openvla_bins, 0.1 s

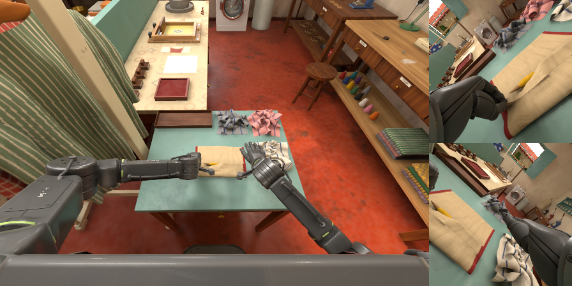R 143 85 692, 0 46 89, -1 -89 46, 25, tips 46 87 62, 22 121 81, 3 129 86, -15 121 82, -33 103 72. L -74 105 755, 0 58 81, 0 81 -58, 0, tips 14 -41 101, 19 -47 106, 7 -45 104, -8 -36 47, -18 -35 43. Base. Head 0 54. Camera 1500, 0 -58 -81

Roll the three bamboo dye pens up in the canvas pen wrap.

128 128 128 128 128 128 78 128 128 128 128 128 128 128 128 128 128 128 128 128 128 128 128 127 125 128 128 128 0 128 128 128 128 128 128 128 128 128 128 128 128 128 128 128 128 128 128 128 128
